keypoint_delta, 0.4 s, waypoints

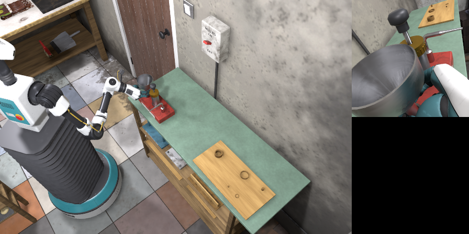R -283 1397 1236, 64 55 54, 61 5 -79, 22, tips 15 27 124, 24 63 126, 6 65 125, -10 43 56, -22 41 51. Base. Camera 1496, -6 81 59, 100 7 0

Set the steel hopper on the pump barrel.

R500511500509499488490498512t505533487i497481493m499486494r500500500l500500500 B500500500
